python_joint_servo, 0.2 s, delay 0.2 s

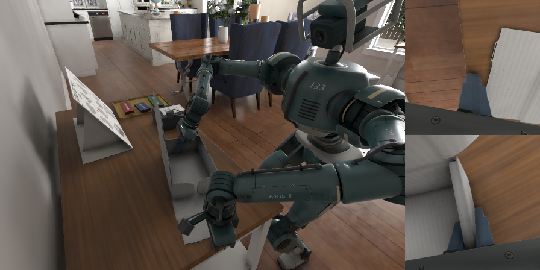R joints 93 34 -106 99 63 -67 76, 552 -132 21, 46 -2 -89, -4 -100 0, 9. L joints 104 41 -121 78 107 -69 26, 542 281 12, 1 -3 -100, -9 -100 3, 0. Torso joints 251. Base. Camera 681 558 551, -28 -79 -55, -95 32 2
right.servo_j([1.630, 0.586, -1.844, 1.735, 1.104, -1.173, 1.332])
right.gripper.move(0.009)
left.servo_j([1.807, 0.722, -2.119, 1.367, 1.866, -1.210, 0.451])
left.gripper.move(0.000)
torso.move(0.251)
base.move(0.000, 0.000, 0.000)

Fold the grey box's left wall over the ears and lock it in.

right.servo_j([1.614, 0.584, -1.856, 1.732, 1.077, -1.156, 1.346])
right.gripper.move(0.008)
left.servo_j([1.799, 0.702, -2.114, 1.363, 1.865, -1.209, 0.464])
torso.move(0.250)
